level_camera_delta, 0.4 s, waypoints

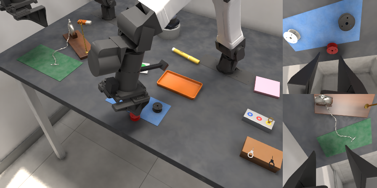R -365 412 753, 1 100 -2, 76 -2 -65, 75. L -20 495 417, -19 97 -14, 54 -1 -84, 48. Camera 540, 0 73 69, 100 0 0

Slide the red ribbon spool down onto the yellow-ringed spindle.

L502529497512499495495
